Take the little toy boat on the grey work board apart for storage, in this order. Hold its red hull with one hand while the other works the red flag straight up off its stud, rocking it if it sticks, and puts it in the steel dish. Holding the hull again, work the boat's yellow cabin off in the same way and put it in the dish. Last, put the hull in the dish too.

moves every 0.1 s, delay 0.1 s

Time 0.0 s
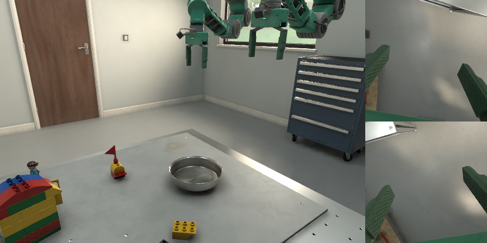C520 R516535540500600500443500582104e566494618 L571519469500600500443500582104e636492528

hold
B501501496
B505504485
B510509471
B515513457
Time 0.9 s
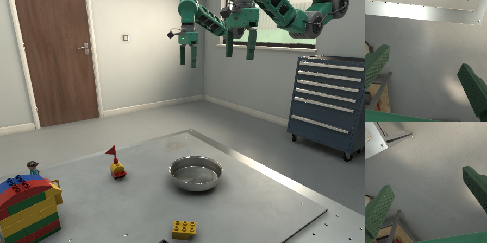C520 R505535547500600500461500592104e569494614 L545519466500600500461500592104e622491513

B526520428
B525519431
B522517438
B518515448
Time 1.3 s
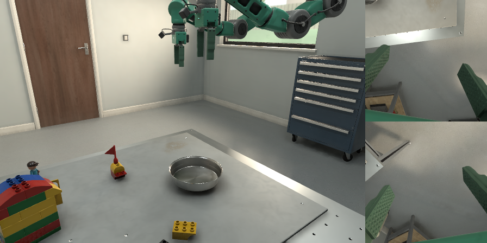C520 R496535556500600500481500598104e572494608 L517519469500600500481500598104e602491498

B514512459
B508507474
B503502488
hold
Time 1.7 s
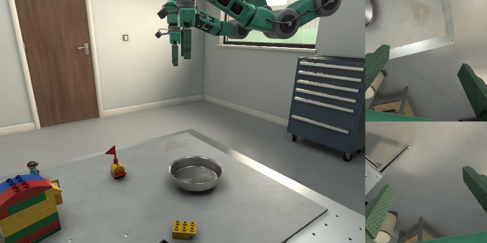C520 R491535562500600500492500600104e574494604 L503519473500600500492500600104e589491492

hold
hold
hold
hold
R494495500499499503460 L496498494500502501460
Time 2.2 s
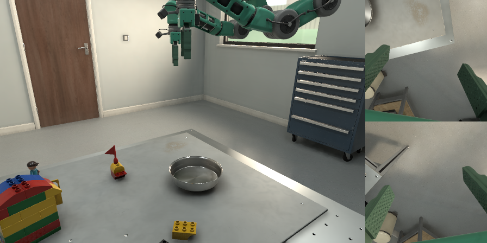C520 R492535562500600500492500600104e574494605 L504519473500600500492500600104e589492492

R486488499499498506460e497507499 L492496487501505502460e496499499
R475477499498497511460 L485493476502510504460
R466469498496497515500 L480491466503513506500
R460463499495496518500 L475488461503515508500
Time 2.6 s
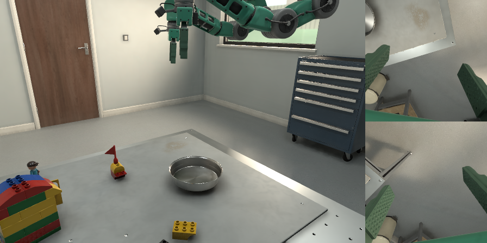C520 R487531562492600498489501599104e572496604 L501518468498600502499498600104e586491491

R459463498496495519460 L474489459503516508500
R460462498496495519460 L475489459503517508500
R459461498496496519460 L475488458503517508460
R459460498495496519460 L475488459503516508460
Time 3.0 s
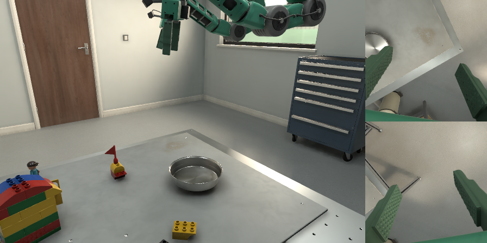C520 R470515562467594491482503598073e569497603 L490513452488599509522494597091e575489483

R460460498495495519463e491497499 L474488459503516508461
R460460498496495519500e491496499 L475488459503516509500
R461460498496496519500 L475488459503517509500
R460460498495496519500 L475489459503517508500
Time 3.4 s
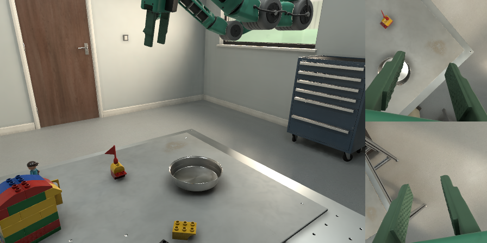C520 R453499561444581483475503597037e564496602 L479508435481596518545493589055e564483472

R460458498495495519500 L475487459503516508500
R463461498496495518500 L476488460503516508500
R467464498496496517500 L477488461503516508500
R475472498497497513500 L479489464502514508500
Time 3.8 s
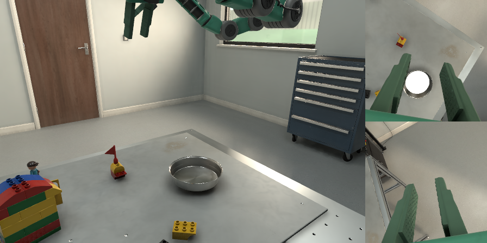C520 R435480560425560473467501594027e556495601 L468503416476592530568495573043e551469454

R483481499498498509500 L480490467502513507500
R491490500498499505500e498499500 L484493474502511506500e483475474
Re499500501 L487494480501508504500
R499499500500500501500 L492497488501504503500
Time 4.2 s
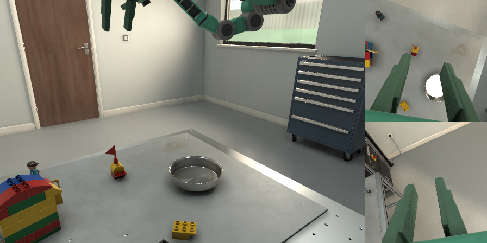C520 R429473560419551470465500594027e554495602 L461499404474589537580498560043e545460445

L496499495500502502500
R500500500
hold
L500501500
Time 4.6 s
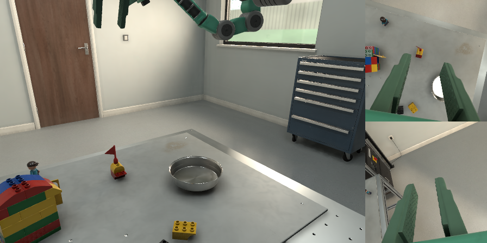C520 R429473560419550470465500594027e554495602 L459498401473588539582500557043e543456442

Re500499500 Le499504500
hold
R500501500 L500501500
R500503500 L500503500
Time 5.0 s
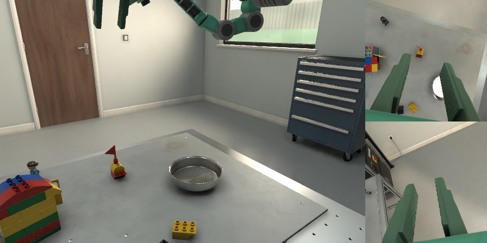C520 R429473560419550470465500594027e554495602 L459498401473588538582500557043e543457442

R500507500e500507501 L500507500e500507500
R501511500 L500511500e499512500
R501515500e499517500 L500515500e499516500
R500517500e499518500 L500517500e500517500
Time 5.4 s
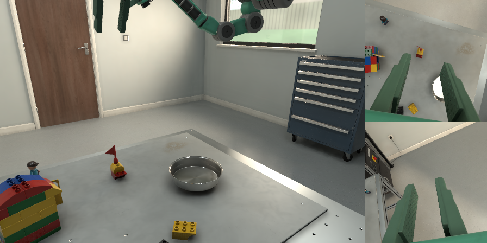C520 R429476560419550470465500594027e555498602 L459501401473588539582500557043e543460442

R499521500e500521501 L500521501e500520501
R500525500e499525500 L500525501e500525500
R500527500e500527500 L500527500e499527500
R500529500e502527501 L500529499e500528500
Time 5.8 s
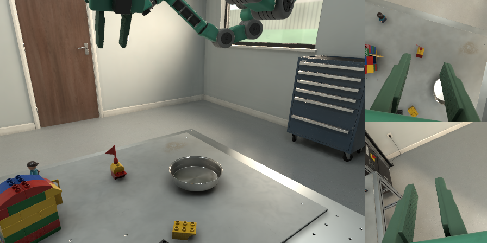C520 R429484560419550470465500594027e554507602 L459510401473588539582500557043e543468442

R500529500e502526501 L500529499e500527500
R500526500e501525501 L501527500e500526500
R500522500e499523500 L500522500e500523500
R500523500e500524500 L499522500e500524500
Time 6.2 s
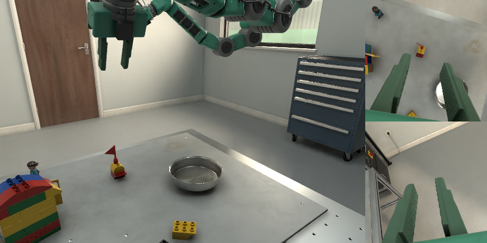C520 R429497560419550470465500594027e555520602 L459523401473588539582500557043e544482442

R500524500e500524500 L500524500e500524500
R500524500e500523500 L501525501e500523500
R500522500e500522500 L500522500e500522500
R500521500e500521500 L500520500e499521500
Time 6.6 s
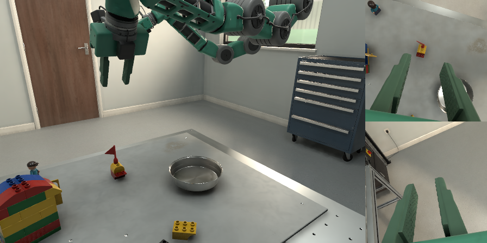C520 R429506560419550470465500594027e555527602 L459531401473588539582500557043e544490442

R500520500e500520500 L500519500e499520500
R500520500e500520500 L500521500e499520500
R500520500e500521500 L500521500e499521500
R500521500e499521500 L500521500e499521500
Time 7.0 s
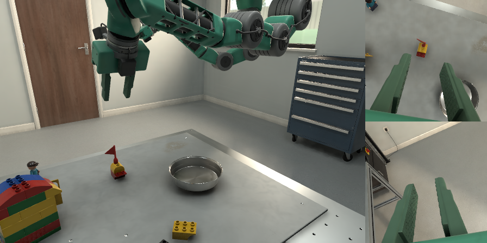C520 R429514560419550470465500594027e555536602 L459540401473588538582500557043e544498442

R500522500e500522500 L500522500e500522500
R500522500e500522500 L500522500e500522500
R500521500e500521500 L500521500e499521500
R500520500e500520500 L500520500e499520500
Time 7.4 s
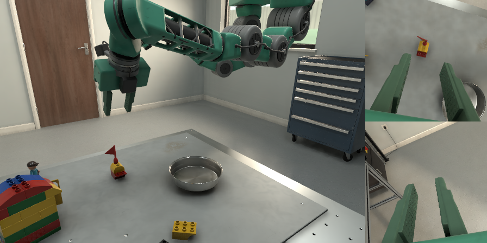C520 R429523560419550470465500594027e555545602 L459549401473588539582500557043e544507442

R500519500e500519500 L500519500e500519500
R500520500e500520500 L500519500e500519500
R500520500e500520500 L500520500e499520500
R500519500e499519500 L500519500e499520500
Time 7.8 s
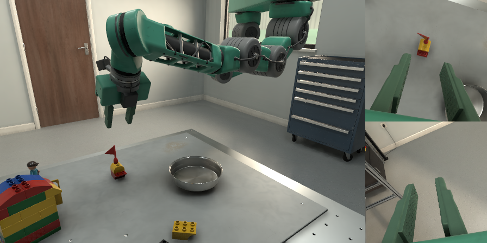C520 R429532560419550470465500594027e555553602 L459557401473588538582500557043e544515442

R500520500e500520500 L500520500e500520500
R500521500e500520500 L500521500e500520500
R500519500e500519500 L500520500e500519500
R500519500e500519500 L500519500e499519500
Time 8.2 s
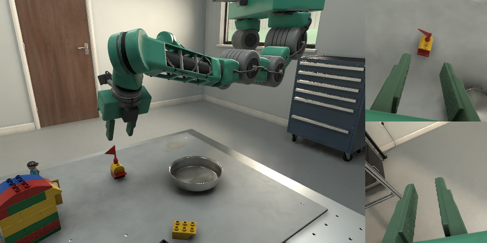C520 R429540560419550470465500594027e555562602 L459565401473588538582500557043e544524442

R500519500e500519500 L500518500e500519500
R500519500e500519500 L500518500e500519500
R500519500e500519500 L500519500e499519500
R500519500e499519500 L500519500e499519500
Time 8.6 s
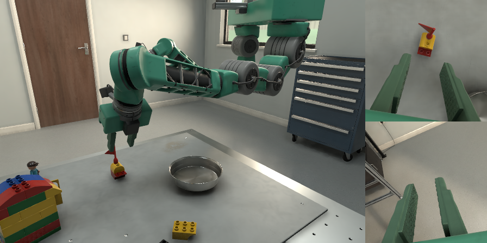C520 R429548560419550470465500594027e555569602 L459573401473588538582500557043e544532442

R500519500e500519500 L500519500e500519500
R500519500e500519500 L500519500e500519500
R500518500e500518500 L500518500e500518500
R500515500e499517500 L500515500e499516499
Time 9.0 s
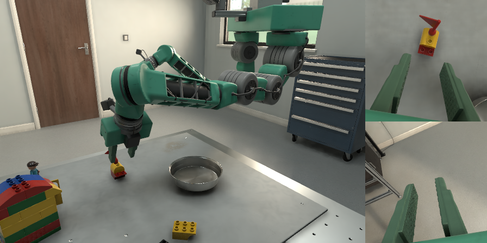C520 R429556560419550470465500594027e555577602 L459581401473588538582500557043e543540442

R500512500e498515499 L500512500e499514499
R500508500e498511500 L500508500e499510499
R500504500e499505500 L500504500e499506499
hold
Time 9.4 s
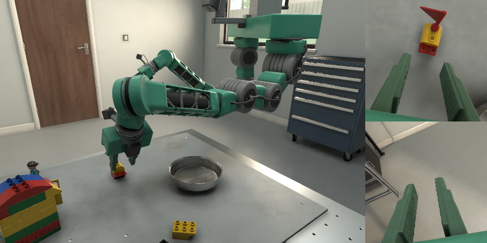C520 R429561560419550470465500594027e554584602 L459586401473588539582500557043e543545442

hold
L500501500
L499504501
R500501500 L498508503
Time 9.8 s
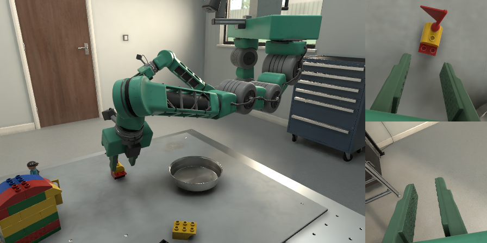C520 R429561560419550470465500594027e554584602 L459587401473588538582500557043e543546442

L496514506
L495518509
L495521510
L495520509
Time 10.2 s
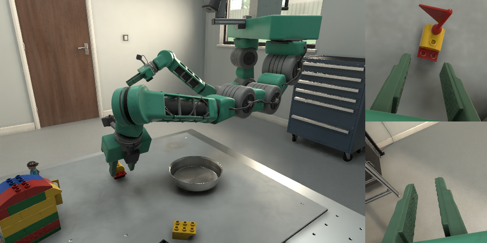C520 R429561560419550470465500594027e554584602 L458593404473588538582500557043e543550443

L495517507
L496512505
L497507503
L499505502
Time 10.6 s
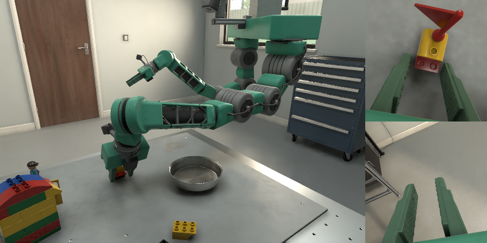C520 R429561560419550470465500594027e554584602 L456599407473588538582500557043e543554445

hold
hold
hold
L500500500500500499460
L500500500500500499460
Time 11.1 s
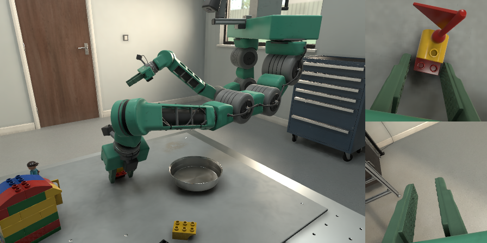C520 R429561560419550470465500594027e554584602 L456600407473588538582500557043e543555445

L500500500500500500460
hold
L500500500500500500460
hold
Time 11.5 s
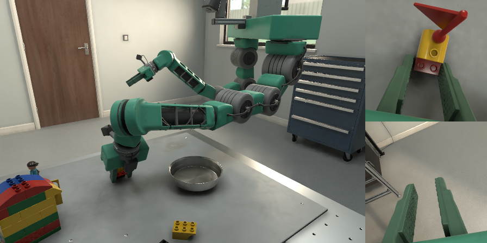C520 R429561560419550470465500594027e554584602 L456600407473588538582500557032e543555445

hold
hold
hold
hold
L500496500
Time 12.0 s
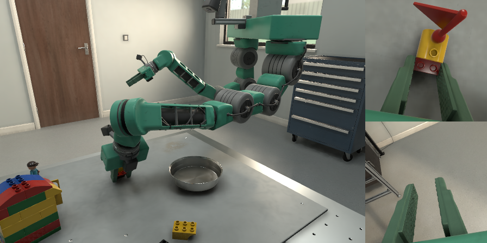C520 R429561560419550470465500594027e554584602 L456600407474588538582500557031e543554445

L500492500
L499485504500501500500
L498480509500502500500
L496476520500504500500
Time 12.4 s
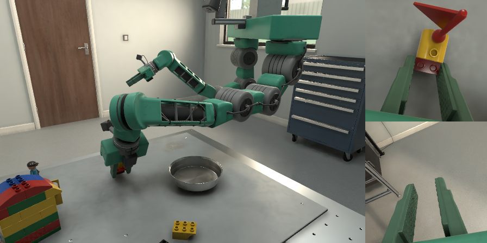C520 R429561560419550470465500594027e554584602 L455595408474588539583500556031e542553445

L495476529500506500500
L494478537501508500500
L493482541501508500500
L491488546500509500500
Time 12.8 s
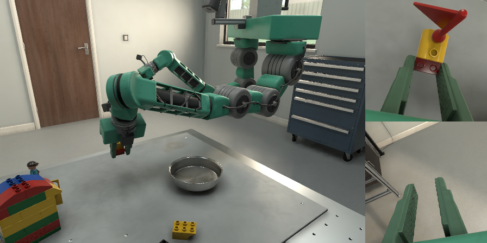C520 R429561560419550470465500594027e554584602 L453586421477588541587500549031e541552450

L491493551500510500500
L490497554501511499500
L490499554501511499500
L490500554500511500500
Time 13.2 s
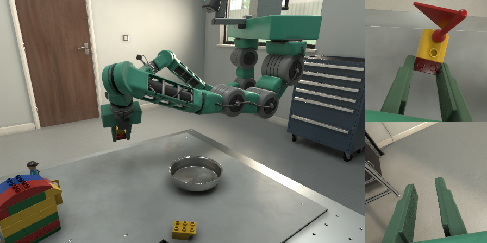C520 R429561560419550470465500594027e554584602 L449583445484588544594500534031e538554461

R500500499 L491501554500511500500
R503501496500499500500 L491501555501511500500
R505502490500498500500 L490501555501511500500
R509503480500496500500 L490500554500511500500
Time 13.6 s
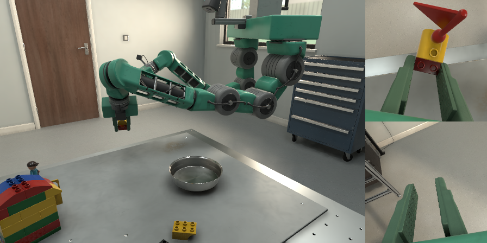C520 R429562559419550469464500593027e555584601 L446584464490588546598500521031e536555468

R512503472500494500500 L490500553500511500500
R514504468500494500500 L490500553500511500500
R515504467500494500500 L490500554501511500500
R516504467500493500500 L490500555501510501500
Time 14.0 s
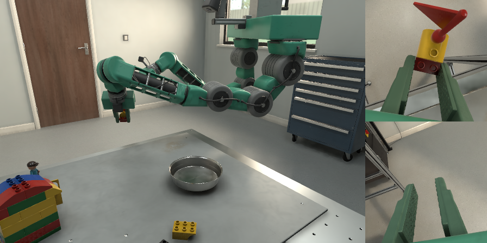C520 R434563547422550463457500590027e556585600 L442584487498588547600500505031e532554477

R516504467499493500500 L491500554500510501500
R515505468499494499500 L491500552500510500500
R514504469500494499500 L491500548500510500500
R511502476500495500500 L493500536500507501500
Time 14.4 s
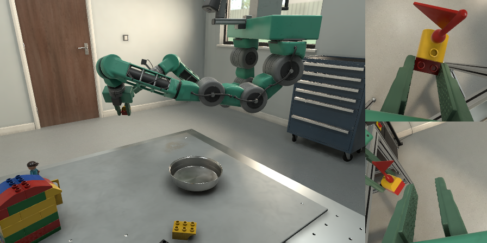C520 R441565534426550456449500586027e558586597 L438584509505588547599499490031e527552486

R508502484500496500500 L495500524500505501500
L499501511
R501501498 Le500489501
hold
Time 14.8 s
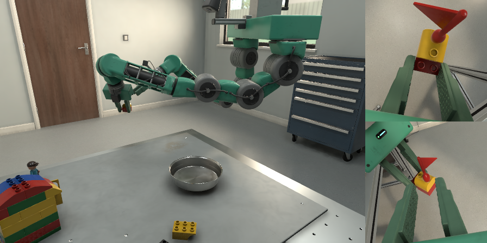C520 R443566528428550453445500584027e558586596 L437584518507588546599500484031e524549492

Re500501500 Le501493500
R500500500 L500500500
hold
hold
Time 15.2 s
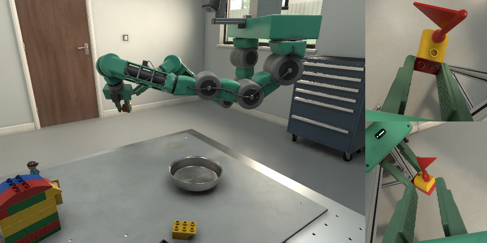C520 R443566528428550453445500584027e558586596 L437584518507588546599500484031e525547492

B500500502
B500500508
B500500517
B500500527
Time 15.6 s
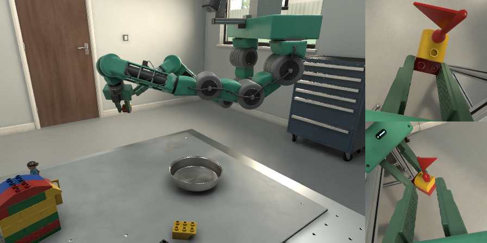C520 R444566526428550452444500583027e558586595 L437584516507588546599500485031e525547491

B500500535
B500500543
B500500550
B500500557
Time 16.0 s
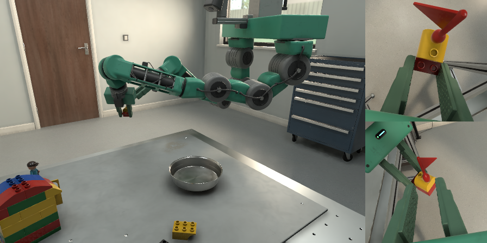C520 R448566509434550444435500576027e554586592 L443584498501588547600500497031e532547484

B500500563
B500500568
L500500500 B500500574
B500500577
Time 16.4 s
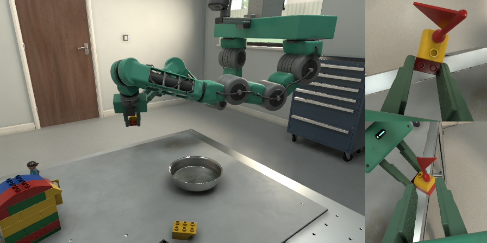C520 R459566482447550432421500562027e547586584 L456584470492588546599501516031e546547474

B500500580
B500500582
B500500582
B500500580
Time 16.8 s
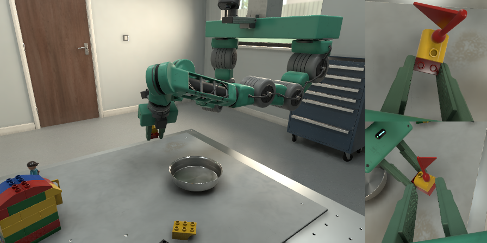C520 R483566448467550420408500538027e540586569 L484584436480588542590501543031e571547464

B500500580
B500500578
B500500574
B500500569
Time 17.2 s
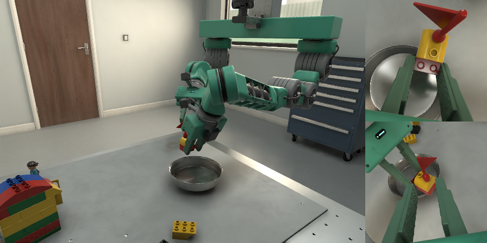C520 R508566427484550415402500518027e538586559 L511584416471588537580501560031e588547462

B500500565
B500500558
B500500552
B500500545
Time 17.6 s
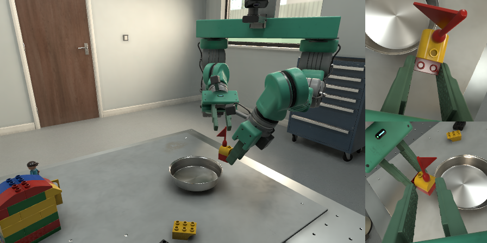C520 R533566414501550414400500499027e538586548 L538584403465588531567501574031e606547463

B500500536
B500500528
B500500519
B500500510
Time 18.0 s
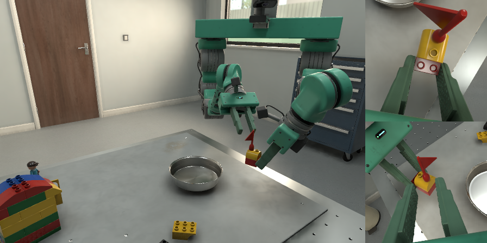C520 R547566408510550414401500489027e538586542 L554584398462588527559500581031e616547465

hold
hold
R500503496
R502506490
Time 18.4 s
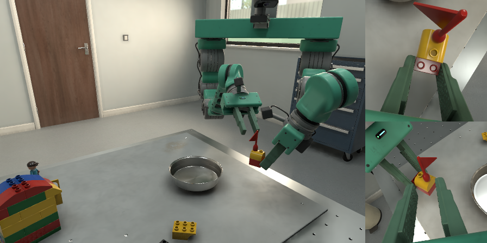C520 R549566408511550414401500488027e539586541 L555584398462588527558500581031e617547465

R504510483
R505512479499501500500
R504512480
R502510484
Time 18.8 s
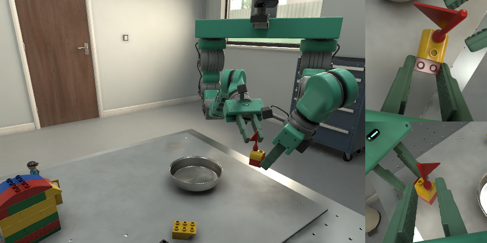C520 R550570401510550414401500489027e539586538 L555584398462588527558500581031e617547465

R501506490
R501503495
R501501498
hold
